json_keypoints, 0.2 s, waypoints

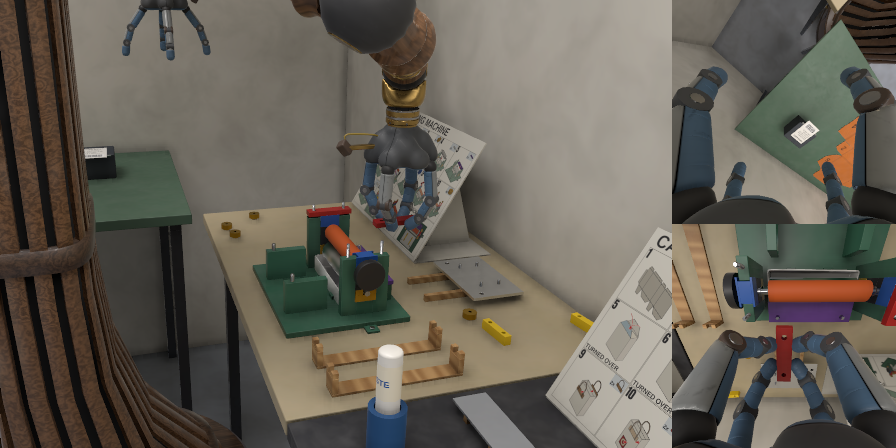R 538 -239 169, 1 0 -100, 71 70 1, 31, tips 0 -26 178, 26 1 178, 1 25 178, -25 -1 178. L 204 660 382, 0 0 -100, 0 -100 0, 195, tips 0 110 179, 110 0 179, 0 -110 179, -110 0 179. Base. Camera 51 -1338 605, 30 89 -35, 95 -31 2
{"right": {"points": [537.0, -239.0, 288.9, 520.4, -257.1, 168.7, 556.4, -221.4, 169.1], "thumb": [0.0, -25.6, 177.7], "index": [25.6, 1.0, 177.8], "middle": [1.5, 24.8, 177.8], "ring": [-24.5, -1.4, 177.7]}, "left": {"points": [204.0, 660.3, 502.5, 203.7, 552.4, 382.7, 203.7, 767.8, 382.3], "thumb": [0.0, 109.7, 178.9], "index": [109.7, 0.0, 178.9], "middle": [0.0, -109.8, 178.8], "ring": [-109.8, 0.0, 178.8]}, "base": [0.0, 0.0, 0.000]}

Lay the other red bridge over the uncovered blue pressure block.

{"right": {"points": [498.2, -266.8, 305.1, 485.5, -278.6, 185.0, 510.6, -253.6, 185.2], "thumb": [0.0, -21.0, 175.2], "index": [18.5, -4.7, 174.6], "middle": [-4.5, 18.8, 174.8], "ring": [-18.5, 5.6, 174.7]}, "left": {"points": [203.9, 660.2, 502.8, 203.7, 552.3, 383.0, 203.9, 767.7, 382.7]}, "base": [-0.1, 0.3, 0.000]}
